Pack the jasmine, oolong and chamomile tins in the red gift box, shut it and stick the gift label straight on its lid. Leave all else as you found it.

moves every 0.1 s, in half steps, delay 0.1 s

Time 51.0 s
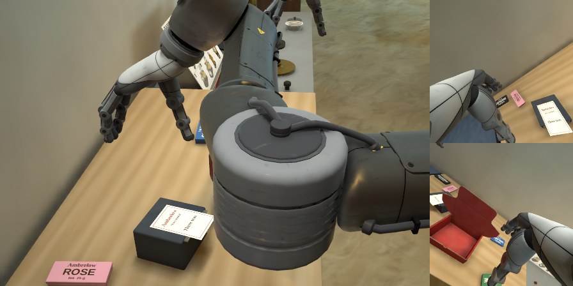C531 R544590530500600500401500514104t509490633i525612635m507613635r489613631e642493521 L471592421500600500599500486103t509510633i525388635m507387635r489387631e511556329

hold
hold
hold
R504496496
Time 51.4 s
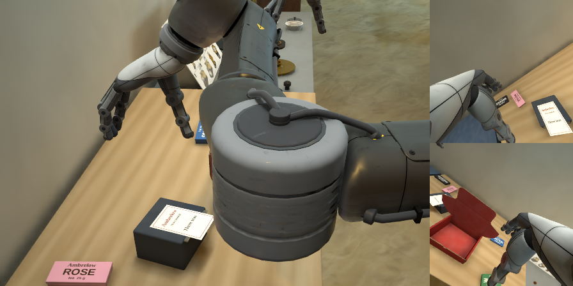C531 R544589530500600500401500514104t509490633i525612635m507613635r489613631e641490522 L470592421500600500599500486103t509510633i525388635m507387635r489387631e511553329

hold
R508500510500500502500 L502496496
R511506528498500502500
R516520553496500504500
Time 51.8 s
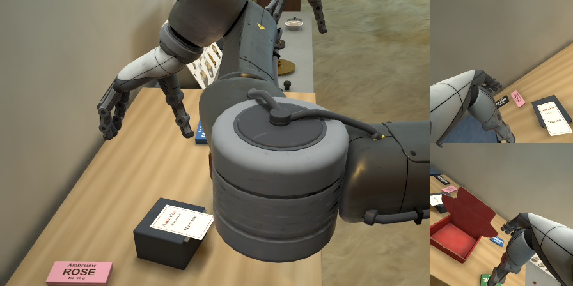C531 R544589531500600500401500514104t509490633i525612635m507613635r489613631e642491523 L471592421500600500599500486103t509510633i525388635m507387635r489387631e511553329

R522536571496498506500
R524554579496496504500
R522566579494494502500
R516578569496492502500
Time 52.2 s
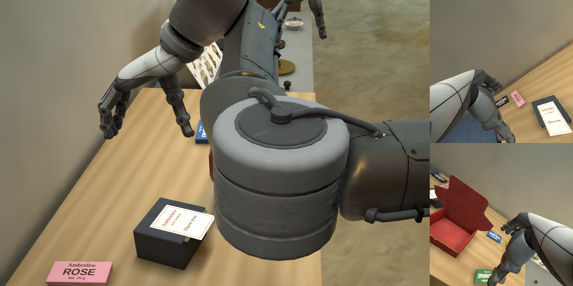C531 R548599547497600495401497512104t509490633i525612635m507613635r489613631e649505533 L471591421500600500599500486103t509510633i525388635m507387635r489387631e511553329

R512588558498488502500
R509596548500484500500
R505600540502480498500
R501602534506478498500
